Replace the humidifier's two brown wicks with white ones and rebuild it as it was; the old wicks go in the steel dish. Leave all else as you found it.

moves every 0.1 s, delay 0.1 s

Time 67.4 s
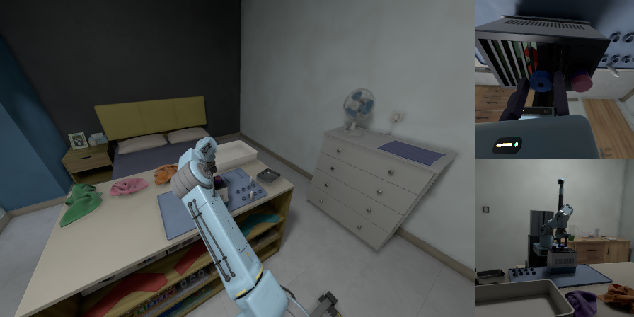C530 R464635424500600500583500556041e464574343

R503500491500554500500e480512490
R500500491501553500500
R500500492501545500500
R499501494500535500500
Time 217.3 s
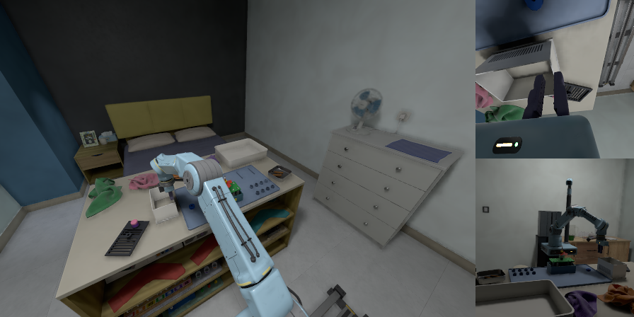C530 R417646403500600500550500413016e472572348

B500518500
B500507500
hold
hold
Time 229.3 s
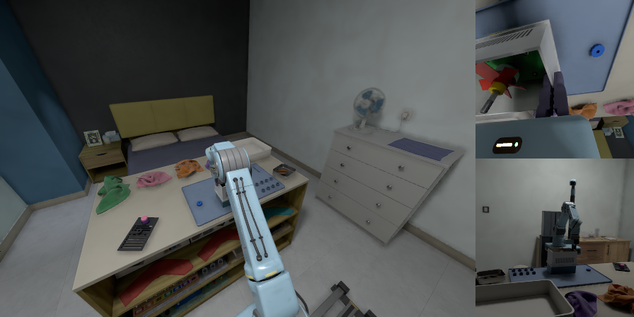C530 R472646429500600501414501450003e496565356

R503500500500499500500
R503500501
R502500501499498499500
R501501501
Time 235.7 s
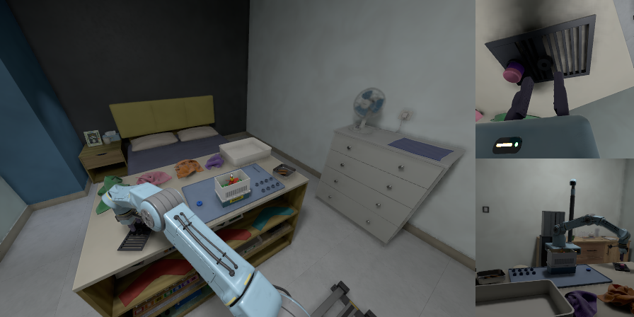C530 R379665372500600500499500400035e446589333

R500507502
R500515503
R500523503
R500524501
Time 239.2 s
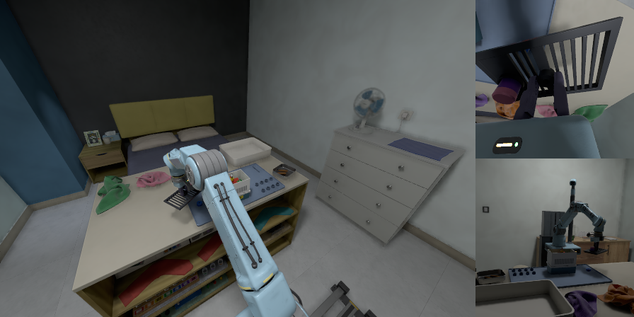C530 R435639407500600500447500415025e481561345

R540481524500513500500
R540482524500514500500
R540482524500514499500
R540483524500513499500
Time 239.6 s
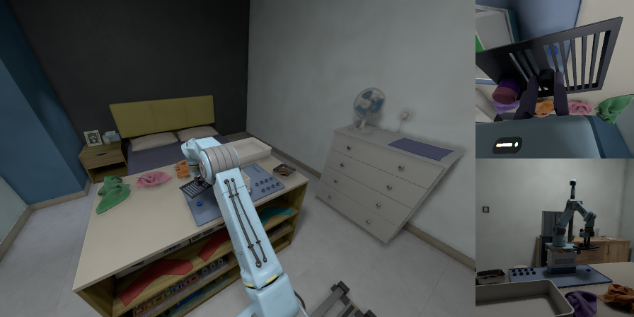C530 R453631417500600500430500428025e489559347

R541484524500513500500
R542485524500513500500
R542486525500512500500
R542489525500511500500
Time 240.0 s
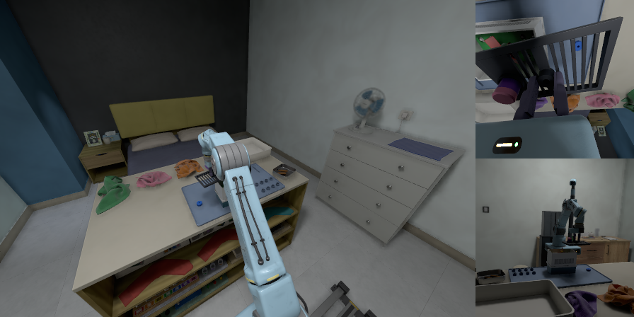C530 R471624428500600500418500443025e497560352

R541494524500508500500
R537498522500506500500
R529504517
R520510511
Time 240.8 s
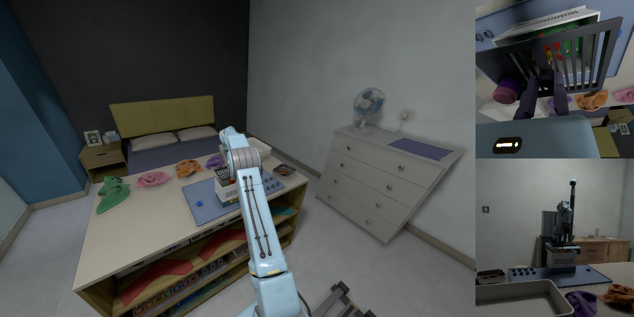C530 R490628439500600500412500452025e505567359

hold
hold
R500503499
R499506499
R499507499
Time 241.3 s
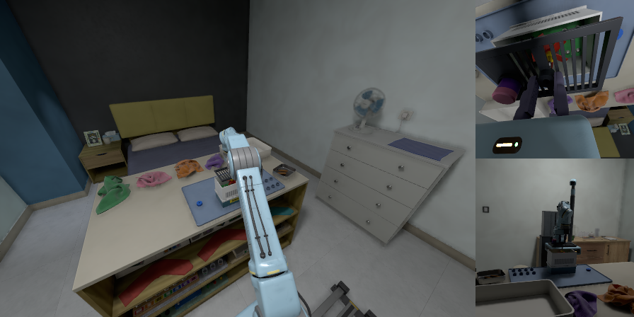C530 R490629438500600500412500452025e505567359

R500507499
R500506500
R500504500
R500502500
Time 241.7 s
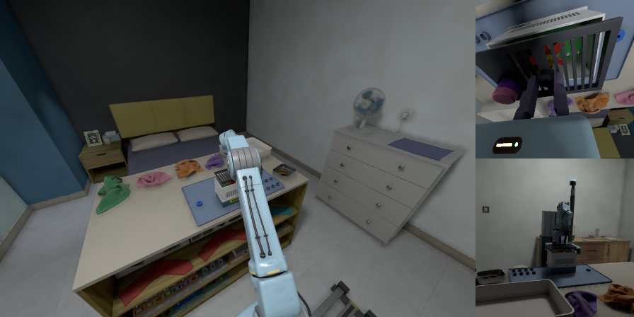C530 R490632438500600500412500452025e504567359

hold
hold
R500503500
R500507500
R500511500
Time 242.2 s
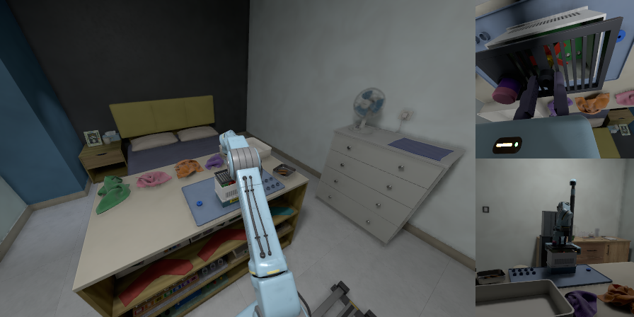C530 R490633438500600500412500452025e504567360

R500513500
R500512500
R500510500
R500507500
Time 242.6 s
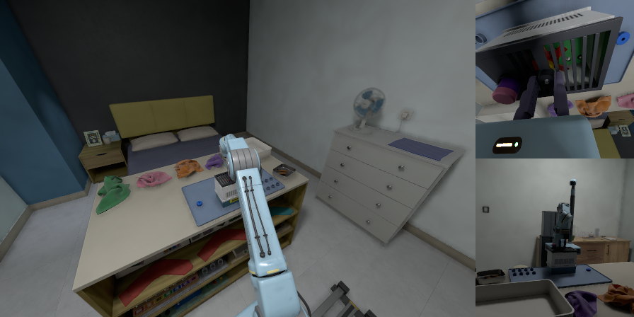C530 R490638438500600500412500452025e504569360

R500505500
R500503500
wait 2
R500503500500500500510
hold
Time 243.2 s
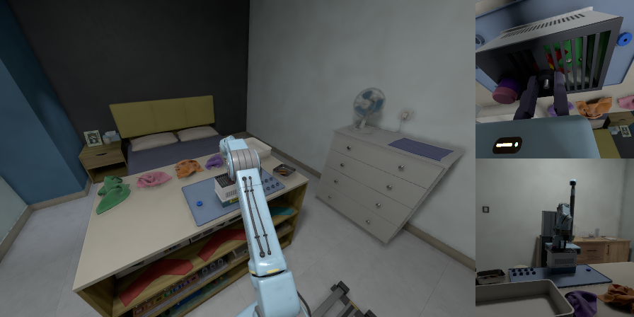C530 R490639438500600500412500452025e504569361

hold
hold
hold
hold
R498497499
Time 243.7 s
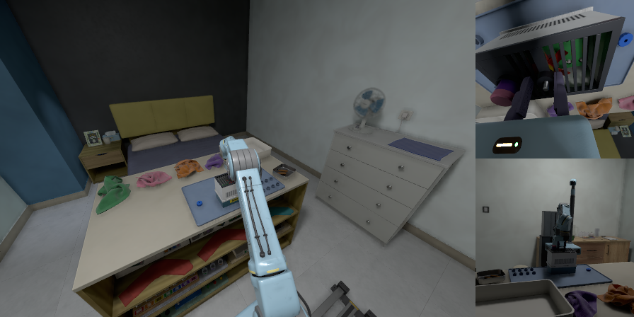C530 R490640438500600500412500452035e504569361

R497493498
R497484498
R498476499500500500506
R492475497500499500500
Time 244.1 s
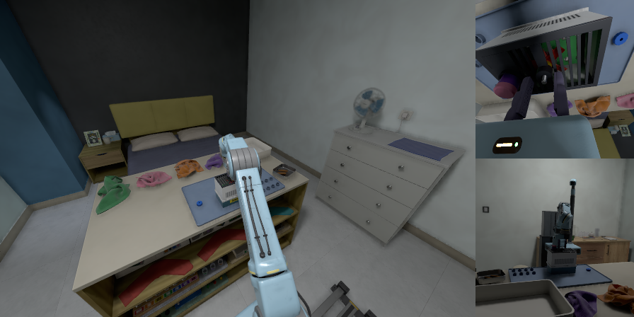C530 R489633438500600500412500452037e504567359

R483480493500497500500
R471488489499493500500
R462495485499488500500
R457502483500484500500
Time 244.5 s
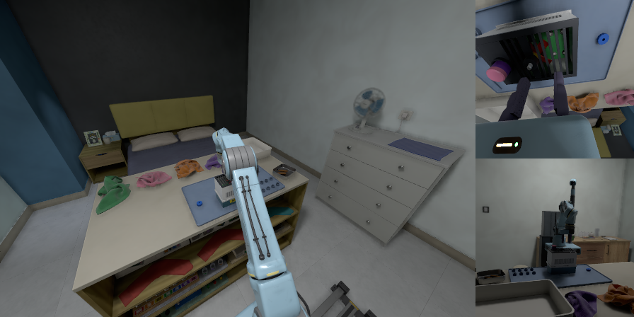C530 R477628433500600500418500443041e499564356

R457506482500482500500
R459509482500481501500
R459514483500481501500
R463520484500481500500
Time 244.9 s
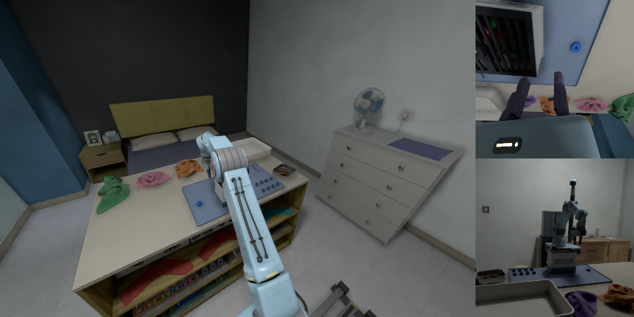C530 R459631426500600500437500422041e491564353

R467527487500481500500
R472533489500481500500
R478538490500481500500
R483542493500482501500
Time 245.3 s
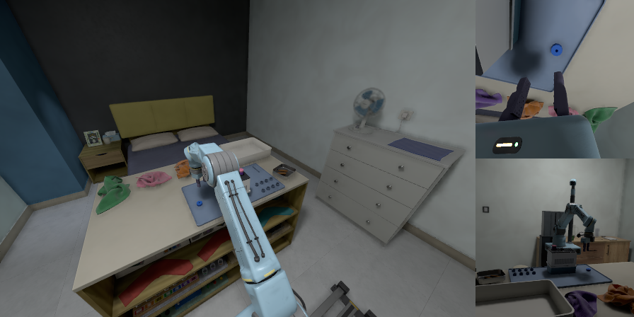C530 R446645420500600500462500407041e486569354

R488544495500483501500
R493541497500487500500
R496536498500492500500
R498526499
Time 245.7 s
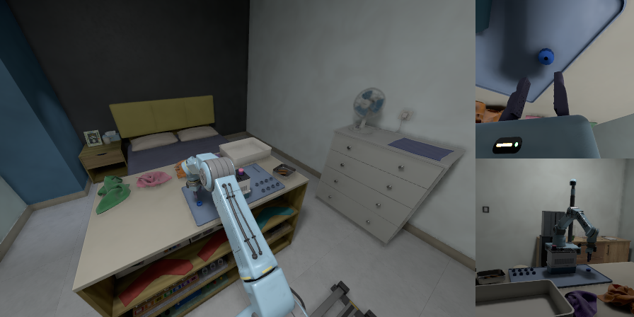C530 R443663419500600499481499402041e483577358

R500516500501499500500
R501506500
R500502500500500500500
hold
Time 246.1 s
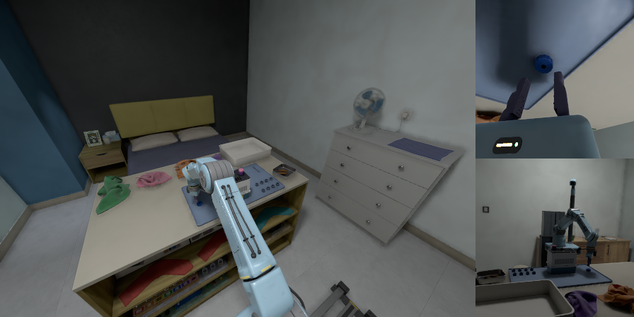C530 R442667419500600500482500402041e483579359

hold
R502506499
R502513499
R502519500
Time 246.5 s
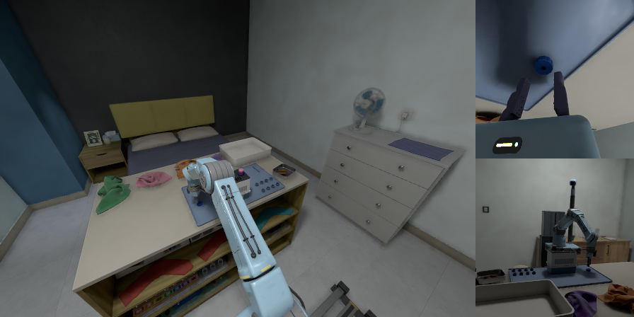C530 R443670419500600500482500402041e483580359

R501521500
R501517502
R501510503
R500504503
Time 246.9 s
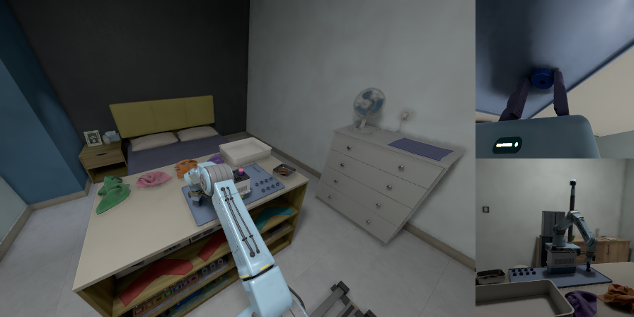C530 R443677419500600500482500402041e482585361

R500501501
hold
R500500500500500500460
hold
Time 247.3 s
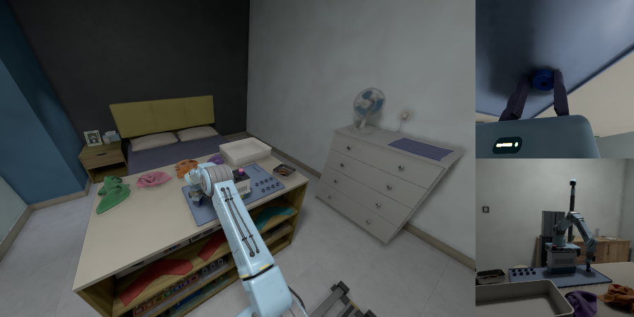C530 R443677420500600500482500402041e482585362

hold
hold
hold
hold
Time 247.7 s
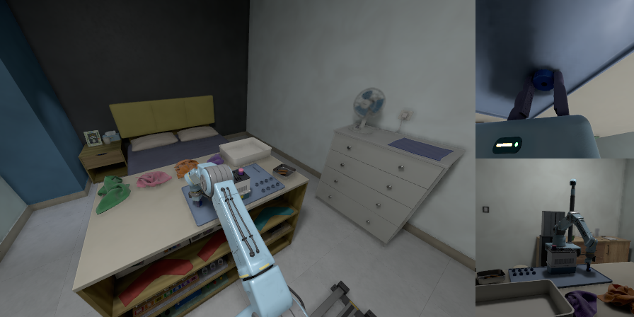C530 R443677420500600500482500402031e482585361

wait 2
R500495500
R500488500
R500478500501498500500
R501469501500496500500
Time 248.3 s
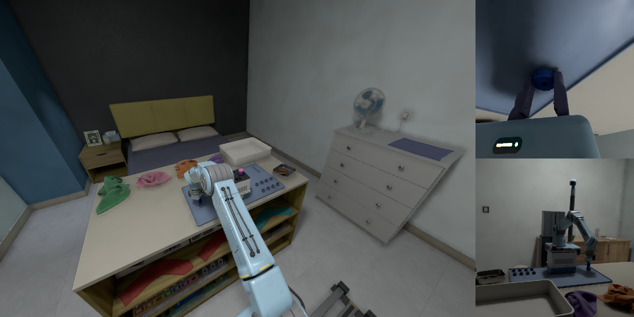C530 R443672420500600500483500401031e483582360

R504460501500490500500
R507454503500484500500
R511453503500479500500
R514456505500476500500
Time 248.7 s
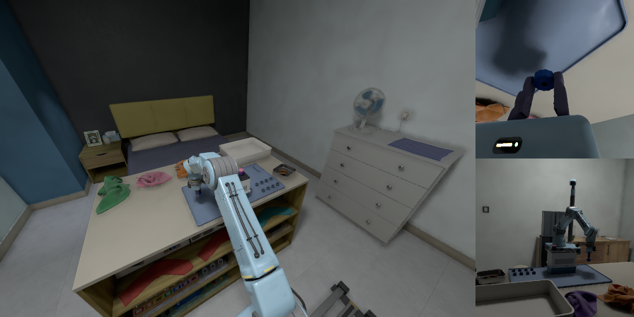C530 R446654421500600500505501400031e488572357

R519458507500475500500
R523460509499475500500
R528464511499474500500
R532469512500474500500
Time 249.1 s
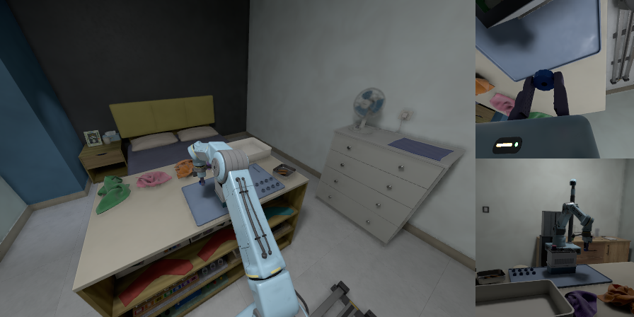C530 R456636424500600500542500409031e496566356

R536474513500475500500
R539479514500475500500
R541483515500474500500
R543485515500474500500
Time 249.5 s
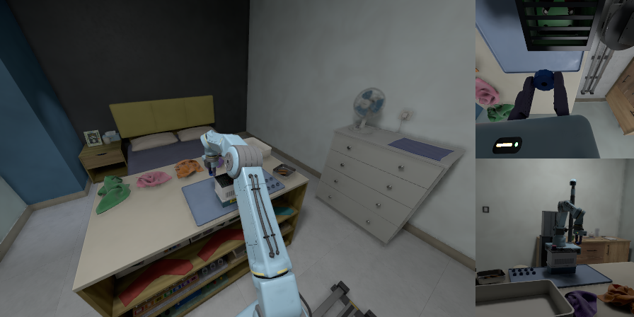C530 R473626430500600500573500432031e507563357

R544488516500476500500
R544492516500478500500
R539500514500484499500
R530508511500491499500
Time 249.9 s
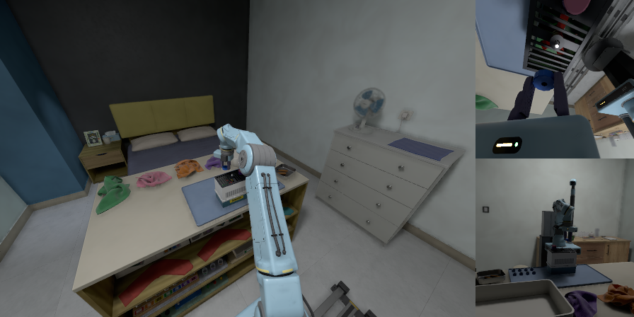C530 R491623437500600500590500457031e516565360

R518512507500495500500
R508511503
R502507500
hold
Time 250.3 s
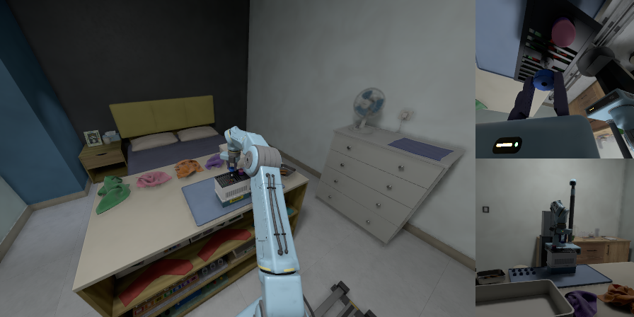C530 R496628438500600500592500461031e520566361

R500500500
hold
hold
R500503500
R500506500
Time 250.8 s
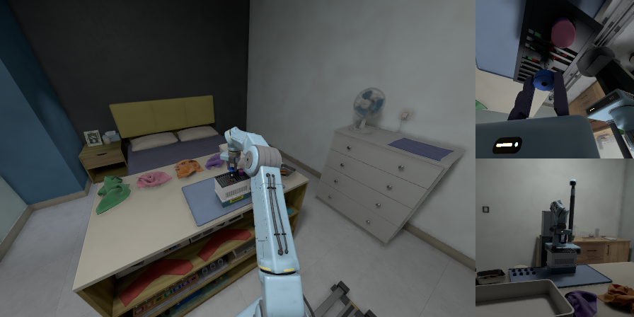C530 R496628438500600500592500461031e520566361

R499510501
R499511500
R499510500
R500508500
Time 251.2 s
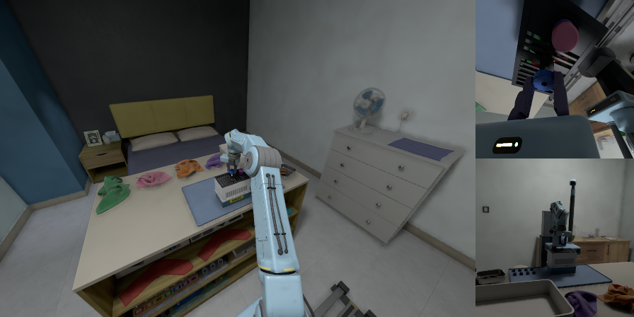C530 R496632438500600500592500461031e520568362

R500507500
R500506500
hold
hold
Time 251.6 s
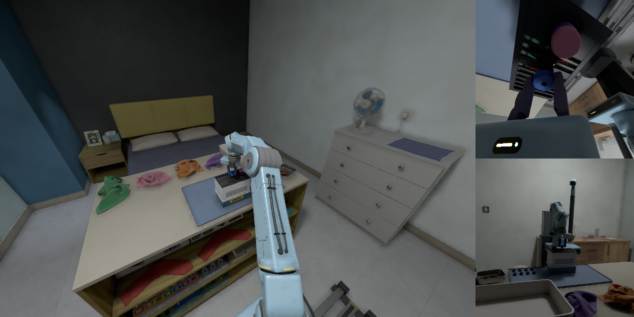C530 R496634439500600500592500461031e520568362

R499502498500512500500
R498502497500526500500
R496502496500538500500
R495502495500546500500
